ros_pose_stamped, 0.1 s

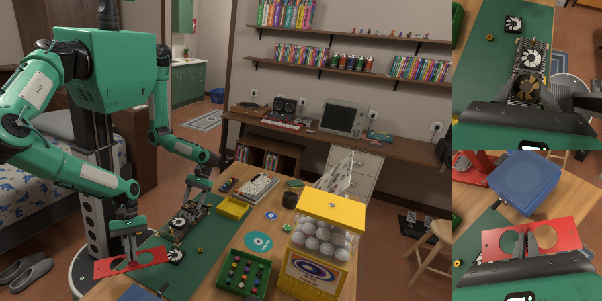R 471 -365 101, 43 -36 -83, -65 -76 0, 7. L 461 -9 80, 1 -58 -81, -100 0 -1, 59. Camera 963 -807 773, -38 83 -41, 89 45 8
right_pose: {position: {x: 0.4709, y: -0.3649, z: 0.1006}, orientation: {x: 0.897, y: -0.329, z: 0.278, w: 0.100}}
right_gripper: {position: 0.0067}
left_pose: {position: {x: 0.4609, y: -0.0086, z: 0.0800}, orientation: {x: 0.673, y: -0.673, z: 0.220, w: 0.214}}
left_gripper: {position: 0.0587}

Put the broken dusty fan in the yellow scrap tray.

right_pose: {position: {x: 0.4709, y: -0.3648, z: 0.1008}, orientation: {x: 0.897, y: -0.329, z: 0.278, w: 0.100}}
right_gripper: {position: 0.0005}
left_pose: {position: {x: 0.4856, y: 0.0177, z: 0.0927}, orientation: {x: 0.670, y: -0.676, z: 0.218, w: 0.216}}
left_gripper: {position: 0.0490}
